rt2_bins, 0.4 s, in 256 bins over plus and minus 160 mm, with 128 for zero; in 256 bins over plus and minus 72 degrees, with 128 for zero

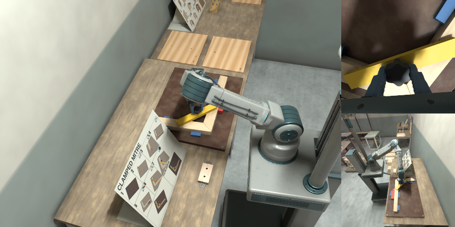R 441 -257 94, 0 1 -100, -89 -45 0, 39. Base. Camera 274 906 1346, 17 -65 -74, -98 -20 -5

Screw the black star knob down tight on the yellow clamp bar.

0 128 128 128 128 128 112 186 128 128 128
